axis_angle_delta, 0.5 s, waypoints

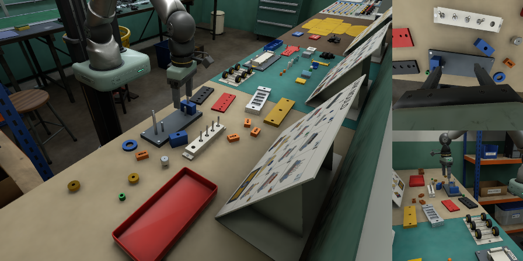R 603 -91 121, -1 0 -100, 22 -98 0, 74. Camera 1042 -588 516, -48 62 -63, 79 61 0

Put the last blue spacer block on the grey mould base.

position: 3.6 -6.9 -4.7; rotation: -0.01 -0.01 -1.00 34.9
